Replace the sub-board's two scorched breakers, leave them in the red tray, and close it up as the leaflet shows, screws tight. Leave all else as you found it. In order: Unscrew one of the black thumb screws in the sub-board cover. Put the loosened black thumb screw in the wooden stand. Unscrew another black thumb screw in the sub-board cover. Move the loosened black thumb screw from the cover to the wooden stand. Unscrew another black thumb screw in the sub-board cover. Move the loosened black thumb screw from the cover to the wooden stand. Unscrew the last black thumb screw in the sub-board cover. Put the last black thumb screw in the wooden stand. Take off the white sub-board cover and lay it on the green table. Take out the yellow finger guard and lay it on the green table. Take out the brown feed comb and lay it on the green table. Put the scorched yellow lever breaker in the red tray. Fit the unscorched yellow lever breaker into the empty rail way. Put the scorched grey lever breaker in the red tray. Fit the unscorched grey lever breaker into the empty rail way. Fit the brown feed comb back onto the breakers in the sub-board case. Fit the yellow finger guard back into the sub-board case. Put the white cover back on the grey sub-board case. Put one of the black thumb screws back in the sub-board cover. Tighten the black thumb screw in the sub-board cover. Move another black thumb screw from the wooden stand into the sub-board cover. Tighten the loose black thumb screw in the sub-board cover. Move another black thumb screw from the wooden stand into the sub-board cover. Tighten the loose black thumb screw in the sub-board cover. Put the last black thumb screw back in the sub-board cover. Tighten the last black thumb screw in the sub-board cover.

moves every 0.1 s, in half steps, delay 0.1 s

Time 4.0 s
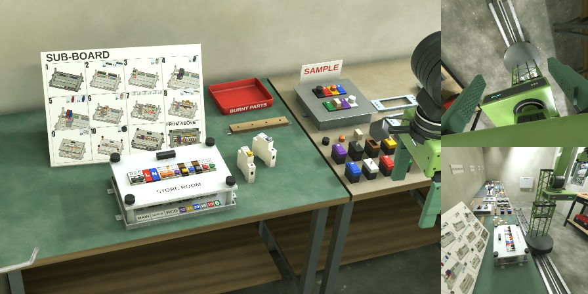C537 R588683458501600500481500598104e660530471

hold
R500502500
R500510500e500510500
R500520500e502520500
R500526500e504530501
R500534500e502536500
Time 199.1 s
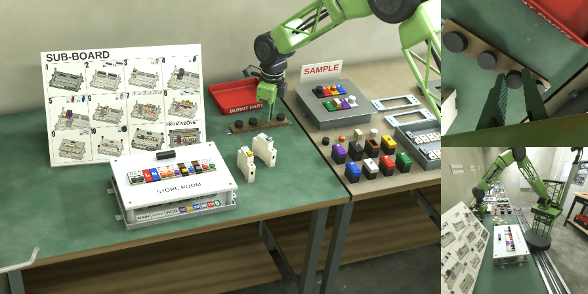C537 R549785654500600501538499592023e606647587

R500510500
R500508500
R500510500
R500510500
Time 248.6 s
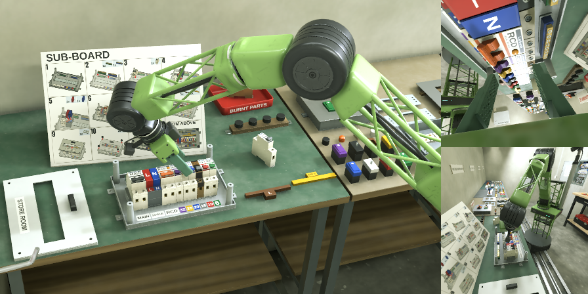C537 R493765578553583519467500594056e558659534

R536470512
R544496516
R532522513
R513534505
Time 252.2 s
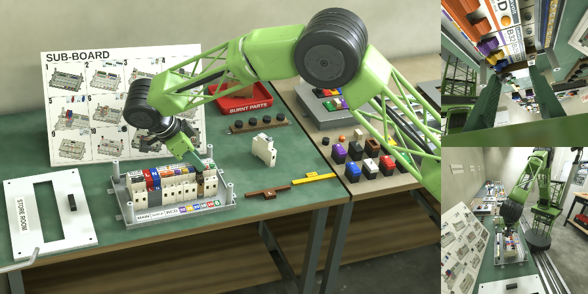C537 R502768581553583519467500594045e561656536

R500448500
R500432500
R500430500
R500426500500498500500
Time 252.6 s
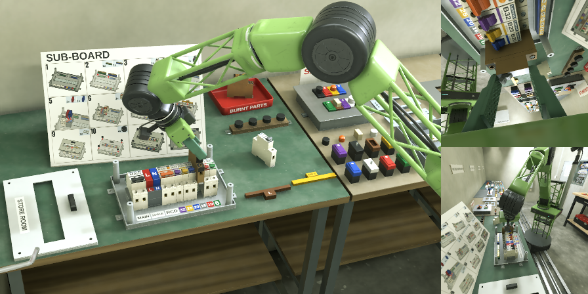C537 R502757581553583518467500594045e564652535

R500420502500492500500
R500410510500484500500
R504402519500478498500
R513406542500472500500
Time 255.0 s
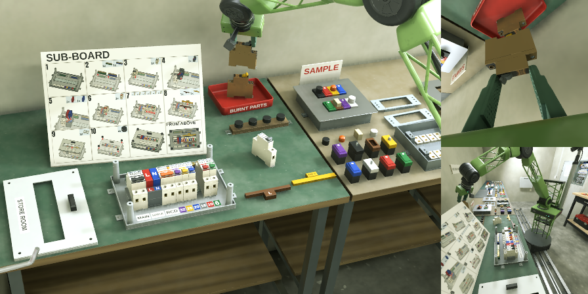C537 R530743684509583556401501515045e600642576

R497604505500476502500
R496586499500484502500
R498564498500490500500
R498532498
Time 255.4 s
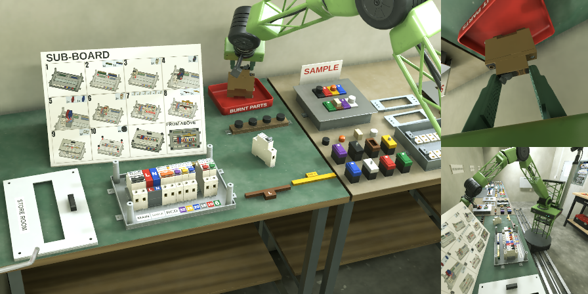C537 R529762685501582557400500501045e597647580

R500508498
hold
R500500500
hold
R502500502500506500500
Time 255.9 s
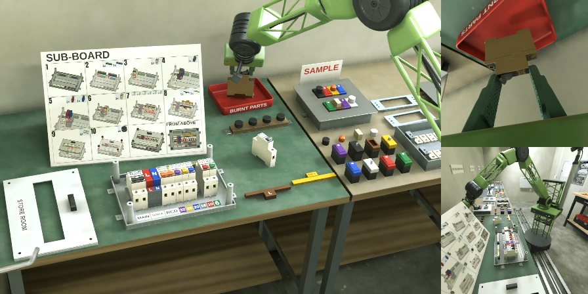C537 R529763684501583556400500501045e597648580

R503504503500512500500
R502508500
R502510500
R502510500
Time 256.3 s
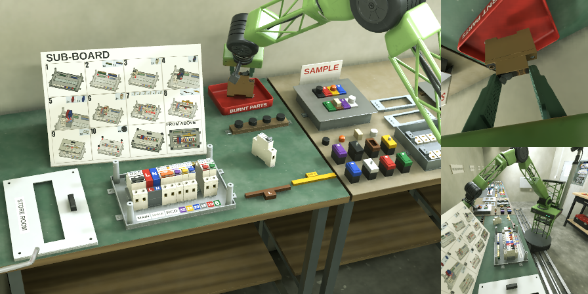C537 R530765685504582556400500506045e596649581

R500510500
R500510500
R500510500
R500510500
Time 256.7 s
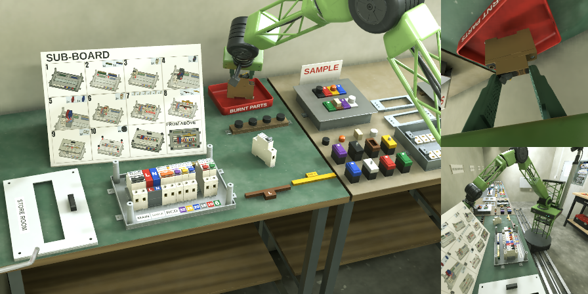C537 R530767685504583556400500506045e595650582

R500508498
R500510500
R500510500
R500510500
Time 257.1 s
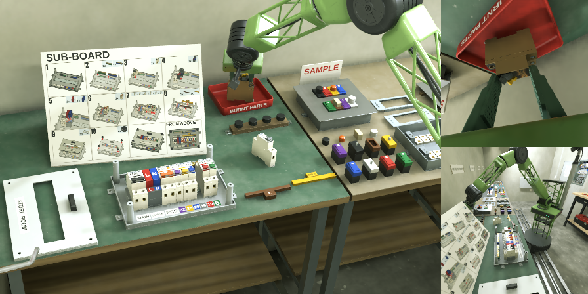C537 R530769685504583556400500506045e595651582

R500508500
R500510500
R500510500
R500506500
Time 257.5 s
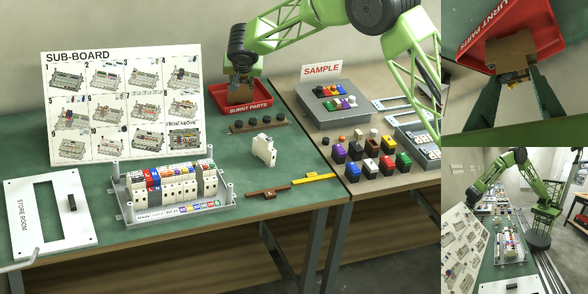C537 R530772685504583556400500506045e594652583

hold
hold
R500502500498500500511
hold
hold
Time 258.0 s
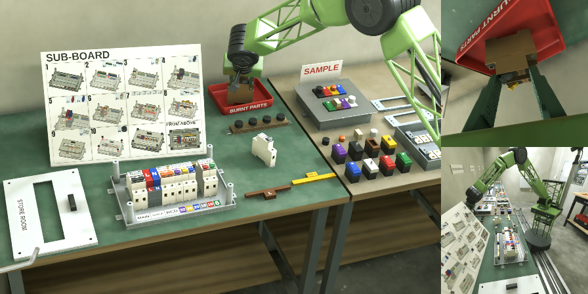C537 R530772685504583556400500506051e594652583

hold
hold
hold
R500476500500502500500
R500450498500504500500
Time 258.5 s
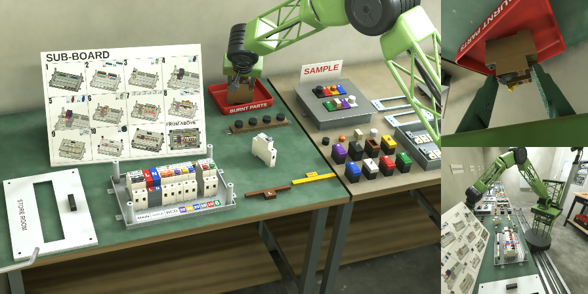C537 R530772685504583556400500507056e595652583

R505428485502514500500
R511424470500526500500
R517440440500530500500
R521464415500532500500
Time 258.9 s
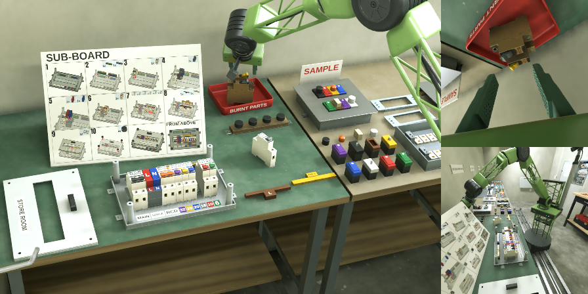C537 R531758681510583555402500517056e597646578

R522484400500530500500
R524496401500528498500
R525498399498528498500
R523498397498528500500
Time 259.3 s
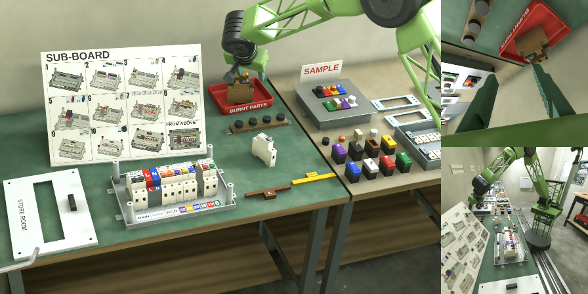C537 R537753659523582552409500541056e597636563

R525500397500528500500
R523500397500528500500
R524502395498528500500
R525508399498530500500
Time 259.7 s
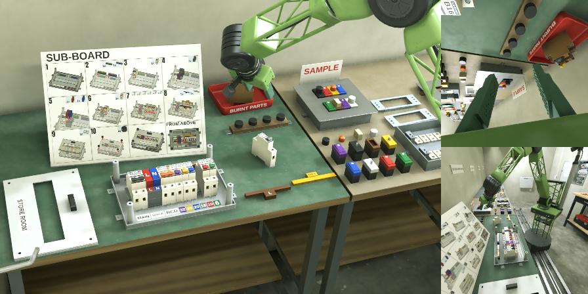C537 R542752639532582547418499557056e597632555

R522534413498532500500
R516562430498534500500
R509566459498526498500
R504554484498514498500
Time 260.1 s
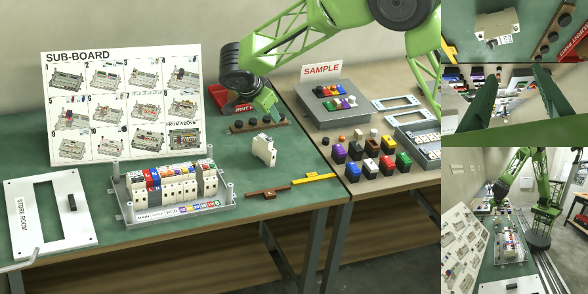C537 R546759620542583538434499575056e594631549

R503532497498506500500
hold
hold
R500500500
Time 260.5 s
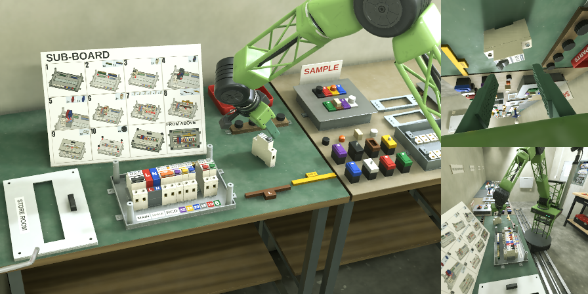C537 R547766617545583534439500579056e590635551

R500504500
R500512498
R499524496500498500500
R498528498
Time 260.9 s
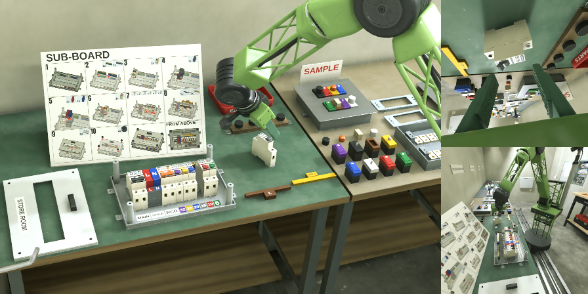C537 R547768617545583534439500579056e589636552

R500524500
R500514500
hold
hold
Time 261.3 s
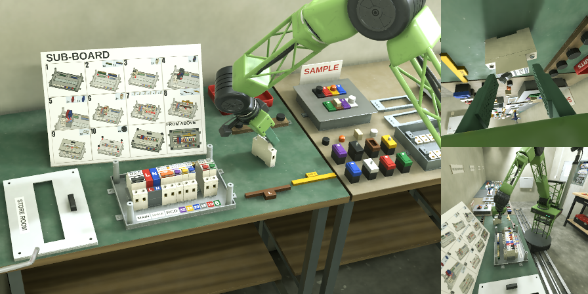C537 R547773617545583535438500579056e588638552

R500500500500498500492
hold
hold
hold
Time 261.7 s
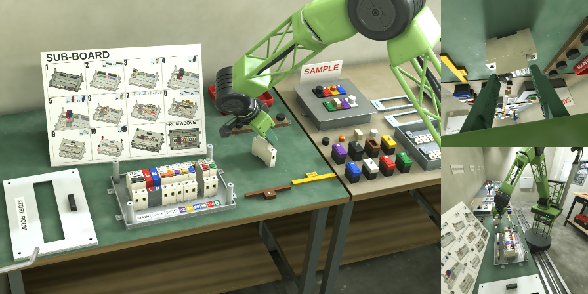C537 R547773617544583535438500578048e588638552

R500500500500500500488
hold
hold
hold
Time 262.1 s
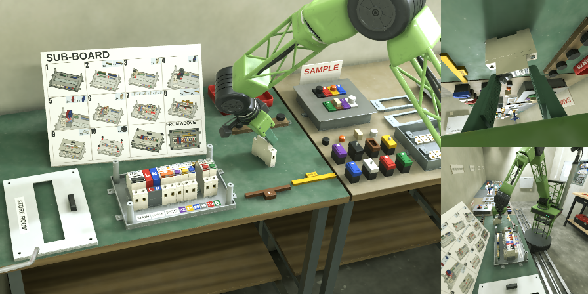C537 R547773617544583535438500578045e588638552

hold
hold
R498472500500504500500
R497440495500508500500
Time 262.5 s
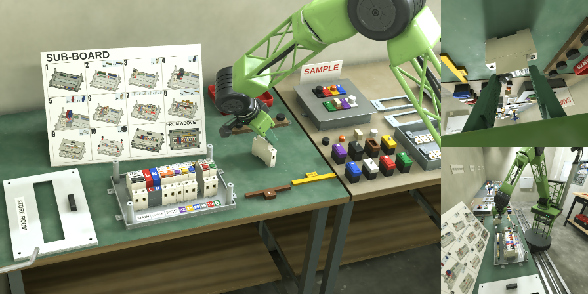C537 R547771617545583535439500579045e588637552

R487418487500510500500
R472412477500512500500
R455422463500514500500
R441436452500512500500
